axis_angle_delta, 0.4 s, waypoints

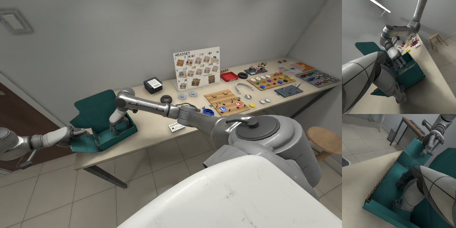R 614 -14 21, 0 -5 -100, -6 100 -5, 42, tips 14 22 134, 25 80 136, 7 80 136, -11 44 72. L 610 175 79, 3 -46 -89, -5 89 -46, 27, tips 15 -21 122, 17 -80 123, 7 -47 80, -11 -44 72. Base. Camera 117 -42 627, 54 -37 -76, -56 -83 0

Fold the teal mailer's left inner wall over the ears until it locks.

right position: 0.0 -0.2 -1.0; rotation: -0.99 -0.04 -0.11 1.4; gripper: 4.6; thumb: -0.1 0.0 0.0; index: 0.0 0.6 0.0; middle: 0.0 0.1 0.0; ring: 0.0 0.0 0.0
left position: 0.2 -5.7 2.9; rotation: 0.94 0.33 0.02 0.6; gripper: 2.4; thumb: 0.1 -0.3 0.0; index: 0.0 0.0 0.0; middle: 0.0 0.0 0.0; ring: 0.0 0.0 0.0
base: 0.0 0.0 0.0
